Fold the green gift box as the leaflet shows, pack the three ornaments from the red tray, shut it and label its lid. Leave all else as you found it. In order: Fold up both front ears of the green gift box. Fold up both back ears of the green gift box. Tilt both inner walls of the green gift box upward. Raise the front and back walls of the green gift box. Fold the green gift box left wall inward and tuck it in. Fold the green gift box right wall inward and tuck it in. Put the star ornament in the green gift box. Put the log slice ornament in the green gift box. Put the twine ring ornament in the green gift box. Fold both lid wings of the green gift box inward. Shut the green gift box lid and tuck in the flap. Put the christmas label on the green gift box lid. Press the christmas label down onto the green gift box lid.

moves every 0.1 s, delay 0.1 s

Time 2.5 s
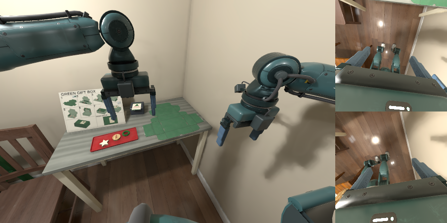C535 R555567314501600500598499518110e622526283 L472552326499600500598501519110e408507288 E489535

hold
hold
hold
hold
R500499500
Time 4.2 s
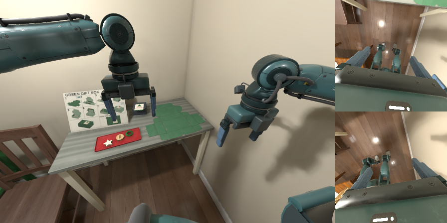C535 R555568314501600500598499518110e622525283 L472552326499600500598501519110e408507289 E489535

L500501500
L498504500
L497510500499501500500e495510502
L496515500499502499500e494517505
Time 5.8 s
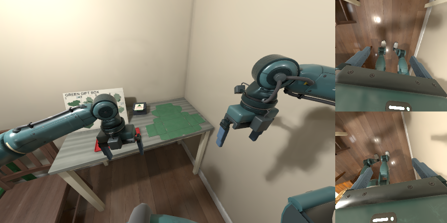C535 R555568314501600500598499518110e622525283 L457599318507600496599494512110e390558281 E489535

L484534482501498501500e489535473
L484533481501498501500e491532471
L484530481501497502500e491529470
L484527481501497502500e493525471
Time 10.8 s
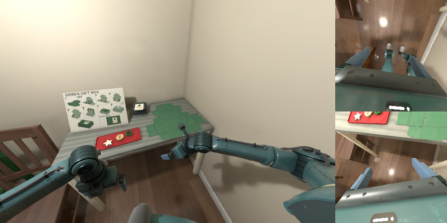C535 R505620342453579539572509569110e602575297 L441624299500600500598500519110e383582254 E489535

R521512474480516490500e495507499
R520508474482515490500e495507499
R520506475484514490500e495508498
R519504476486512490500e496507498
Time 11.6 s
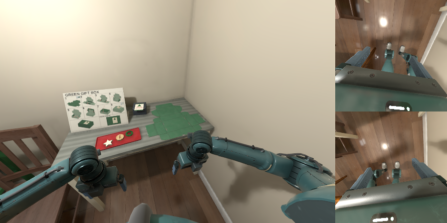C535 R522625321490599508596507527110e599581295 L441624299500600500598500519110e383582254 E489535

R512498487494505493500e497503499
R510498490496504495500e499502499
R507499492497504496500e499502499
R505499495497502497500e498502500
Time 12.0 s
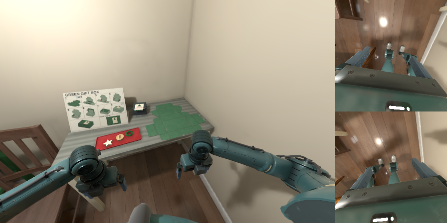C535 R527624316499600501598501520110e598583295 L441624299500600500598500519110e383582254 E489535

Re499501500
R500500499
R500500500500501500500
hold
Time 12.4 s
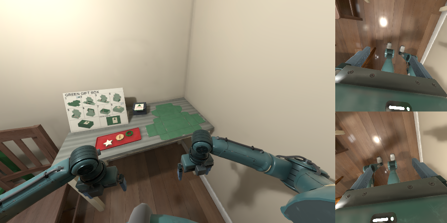C535 R527624315500600500598500519110e598583295 L441624299500600500598500519110e383582254 E489535

R500500500
B501500499
B507501495
B516502488
B527503481
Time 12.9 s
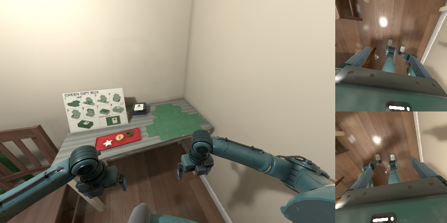C535 R527624315500600500598500519110e598583295 L441624299500600500598500519110e383582255 E489535

B537504474
R500501501 B546506468
B554506461
B559506457
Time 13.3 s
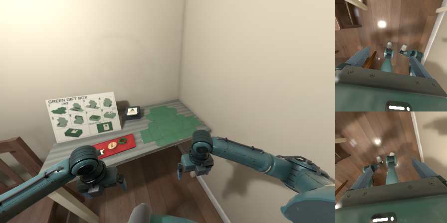C535 R527624315500600500598500519110e598583295 L441624299500600500598500519110e383582255 E489535

B564506454
B567507453
B568507452
B566506452
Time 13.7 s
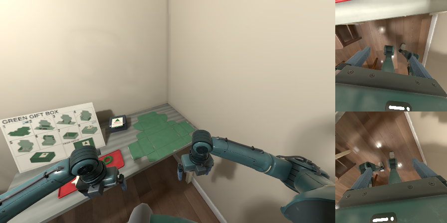C535 R527624315500600500598500519110e598583296 L441624299500600500598500519110e382582259 E489535

B565506453
B561506456
B555506461
B548505465
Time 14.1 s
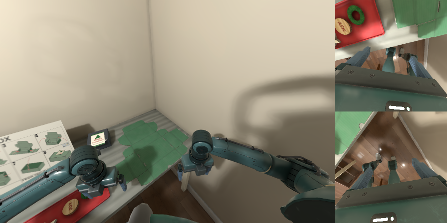C535 R527624315500600500598500519110e598583294 L441624298500600499598500519110e383582254 E489535

B540505471
B531504477
B521503485
B510501493
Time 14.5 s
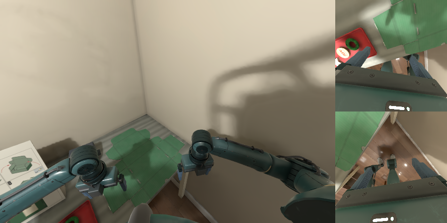C535 R527624315500600500598500519110e598583294 L441624298500600499598500519110e383582254 E489535

hold
hold
hold
hold
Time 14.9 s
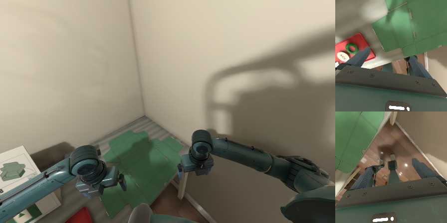C535 R527624315500600500598500519110e598583295 L441624299500600500598500519110e383582254 E489535

hold
R500503500 L500503500
R500509500e500509500 L500509500e500509500
R500514500e500516500 L500514500e500516501
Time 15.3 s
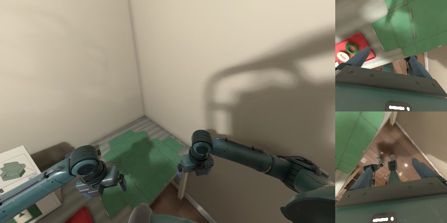C535 R527625315500600500598500519110e598583294 L441625299500600500598500519110e383582254 E489535

R500514500e500516501 L500514500e500516501
R500507500e500507501 L500507500
hold
hold
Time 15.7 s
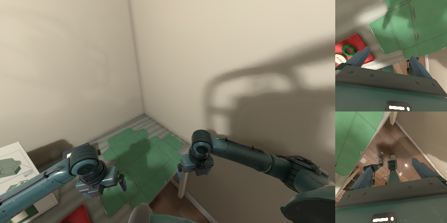C535 R527624315500600500598500519110e598583294 L441624299500600500598500519110e383582254 E489535

hold
hold
E505501
E526506
E557513
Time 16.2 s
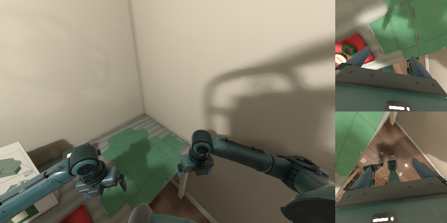C535 R528624315500600500598500518110e598583294 L442624299500600500598500519110e383582254 E489535

E591520
E616526
E627528
E620526
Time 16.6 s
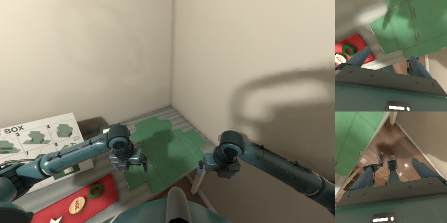C539 R552623303500600500599500486110e613582260 L466623314500600500599500487110e396580291 E508539

E598521
E562514
hold
hold
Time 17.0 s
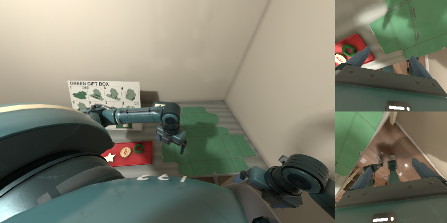C545 R578621274500600500583500444110e614580209 L505621322500600500583500445110e432579331 E534544

hold
hold
hold
hold
R506503511500494501460 L506502494500494500460
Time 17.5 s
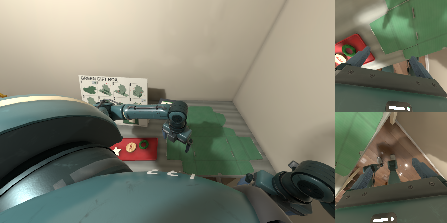C545 R579621271500600500581500441110e612580205 L508621322500600500581500441110e435579334 E536545

R513506523500488501500 L511505488500488499500
R517507531501484501500 L515508484499484499500
R519508534501482501500 L516509482499482498500
R520509536501481502500 L517509481499481498500
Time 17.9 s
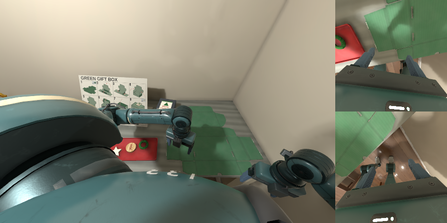C545 R586624283498600500592502460082e612579213 L514624315502600500592498461078e442585331 E536545

R520509536501481502500 L517509481499481498500
R520508535501480501500 L517509481499481499500
R519508535501481501500 L517509482500481499500
R516507530501484501500 L515508485500484499500
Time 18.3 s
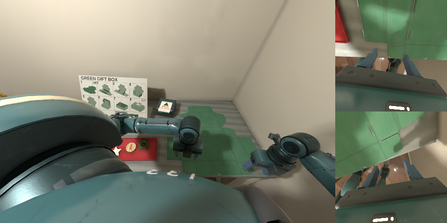C545 R594628296496600500599504485070e612578221 L520628308503600499599497485070e447590327 E536545

R513506523501487501500 L511506488500488498500
R507503513501492500500 L506503493500493499500
R502501505
L500500500
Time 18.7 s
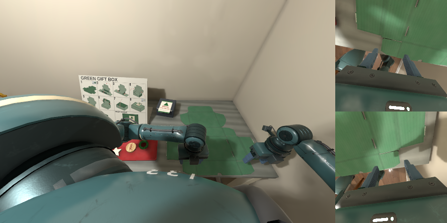C545 R598630304495600500600505501070e610576230 L524630304505600501600495500070e452595323 E536545

hold
hold
hold
R501512501500501501500 L498512503500500499500
R501524503 L497525505
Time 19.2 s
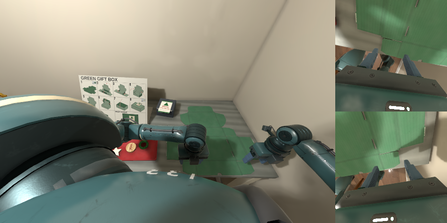C545 R598630304495600500600505500070e610576230 L524630304505600501600495500070e452595323 E536545

R500527503500500501500 L497529505500500499500
R500523503500500501500 L498524504
R498519501 L499520502
R497515501 L502515501500500499500
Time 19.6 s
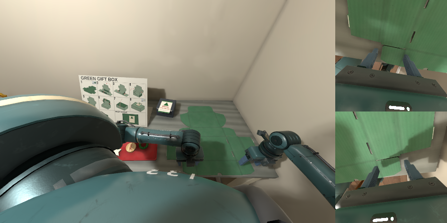C545 R599641305493600500600507500070e607580231 L523642306506600501600494500070e447596321 E536545

R495508500 L505508499
R493504500 L508504499
R490504500 L511504499
R489504500 L513504499
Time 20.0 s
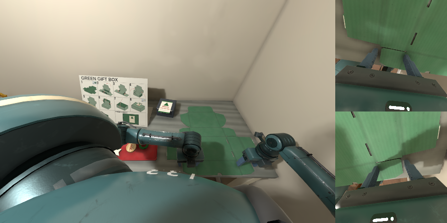C545 R598643306495600500600505499071e606581231 L524644306505600501600496500072e448597320 E536545

R491503500
hold
L507503500
R496503500
hold
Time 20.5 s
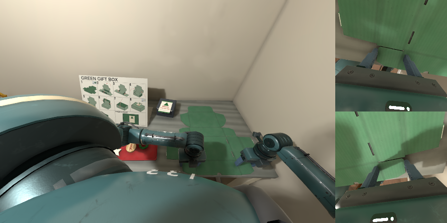C545 R596643306495600500600505499071e606582232 L525644306503600501600497500072e451597320 E536545

hold
R485501493500506503500 L497501507499506496500
R474499486500513503500 L486499514499512496500e475486513
R465499482500515503500 L478499522501516496500
R464499484500516502500 L479499522500517496500
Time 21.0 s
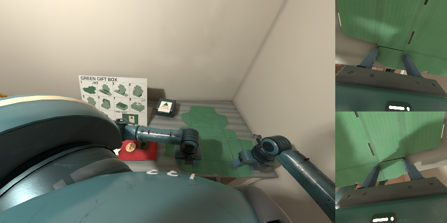C545 R590643302495600501599505487071e605583228 L520644310504600499599496488071e446594323 E536545

R467499487500514502500e496507492 L483500519500515497500
R471499490500511502500 L488501516500512498500
R480499495500506502500 L495501510500507498500
L500501505
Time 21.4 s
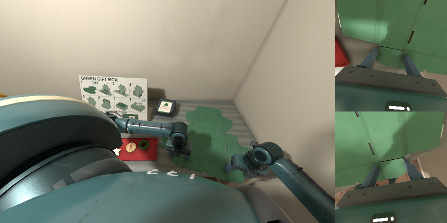C545 R580643296495600502595505469071e604587224 L513644317505600498595495469071e436588327 E536545

hold
hold
R494499503500499502500 L503500499500499498500
R494499505500498502500 L503498498500498498500
R494495504 L504494496
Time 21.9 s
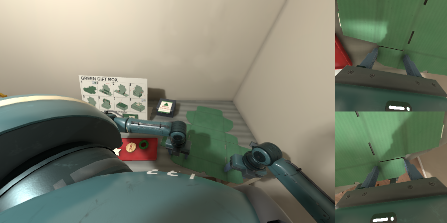C545 R579643296495600502595505468071e604587224 L512644318505600499595495469071e435587327 E536545

R493490502 L506490497
R491486503501499502500 L508486497
R489485503 L510484497
R485485504 L514483495
